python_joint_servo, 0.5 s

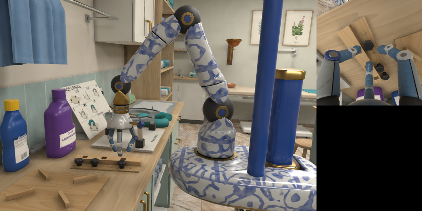R joints -13 17 -5 125 3 38 -34, 416 52 81, 0 0 -100, 77 64 0, 41, tips 0 -28 147, 25 15 146, -25 14 147. Torso joints 591. Base. Camera 121 964 452, 16 -97 -20, -98 -17 2
arm.servo_j([-0.226, 0.288, -0.092, 2.186, 0.047, 0.669, -0.590])
arm.gripper.move(0.041)
arm.move_thumb(0.000, -0.028, 0.147)
arm.move_index(0.025, 0.015, 0.146)
arm.move_middle(-0.025, 0.014, 0.147)
torso.move(0.591)
base.move(0.000, 0.000, 0.000)

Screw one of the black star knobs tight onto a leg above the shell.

arm.servo_j([-0.234, 0.347, -0.097, 2.203, 0.063, 0.593, -0.538])
arm.move_thumb(0.000, -0.029, 0.147)
arm.move_index(0.024, 0.014, 0.147)
